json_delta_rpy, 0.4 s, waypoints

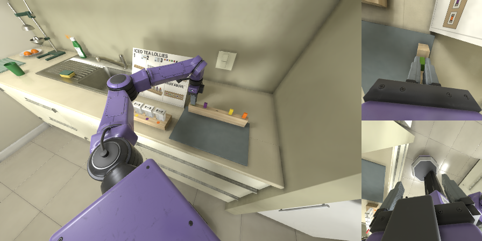R 327 -233 319, 0 0 -100, -57 -82 0, 94. L 536 398 90, 0 0 -100, 91 42 0, 12. Head 46 50. Camera 103 56 563, 44 47 -77, 72 -69 0

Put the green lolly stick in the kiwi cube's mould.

{"right": {"position": {"x": -0.3, "y": 0.1, "z": 0.3}, "rotation": {"roll": -0.2, "pitch": 0.0, "yaw": -0.1}}, "left": {"position": {"x": 0.0, "y": 0.0, "z": 30.0}, "grip": 0.09}}
